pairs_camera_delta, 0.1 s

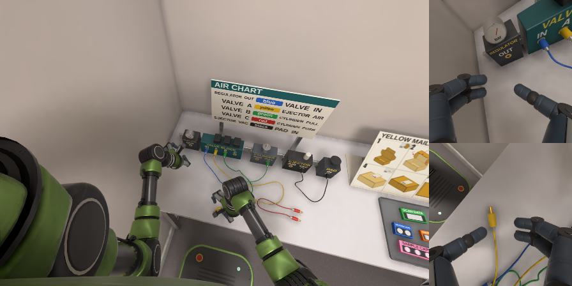R 21 288 915, -39 28 88, -46 -89 8, 40, tips 0 -29 130, 12 28 130, -12 28 131. L -169 45 979, 5 -22 97, 75 66 11, 40, tips 0 29 130, 12 -28 130, -12 -28 131. Base. Camera 964, 0 -54 -84

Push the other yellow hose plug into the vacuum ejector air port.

R: position x=+1 y=+13 z=+3 rotation rx=-0.2 ry=-0.7 rz=-1.6 thumb thumb_x=+0 thumb_y=+0 thumb_z=+0 index index_x=+0 index_y=+0 index_z=+0 middle middle_x=+0 middle_y=+1 middle_z=+0 | L: position x=+0 y=+0 z=+0 grip=-1 thumb thumb_x=+0 thumb_y=+0 thumb_z=+0 index index_x=+0 index_y=+0 index_z=+0 middle middle_x=+0 middle_y=+0 middle_z=+0 | base forward=+0 left=+0 turn_left=+0.0
